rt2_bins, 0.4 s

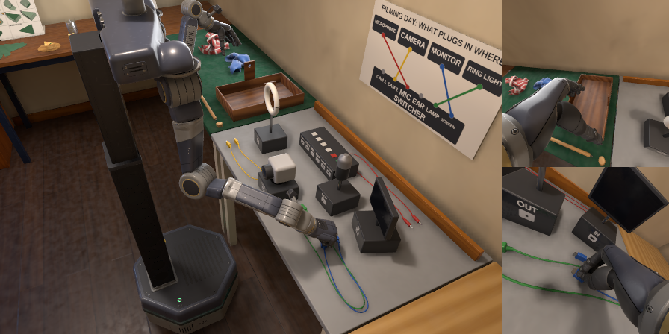R 414 -518 25, 11 4 -99, 95 -30 9, 0, tips 15 49 122, 24 48 125, 6 50 124, -10 43 56, -22 42 51. L 441 330 361, 24 -34 -91, -82 -57 0, 96, tips 15 12 123, 21 -106 124, 4 -106 125, -13 -107 122, -28 -104 102. Base. Camera -93 -1088 1011, 30 68 -67, 91 -41 -1

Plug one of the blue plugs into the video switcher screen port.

0 130 127 128 127 124 124 254 128 125 131 129 130 129 129 129 128 128 128 129 128 128 128 128 128 128 128 128 128 0 128 128 128 128 128 128 128 128 128 128 128 128 128 128 128 128 128 128
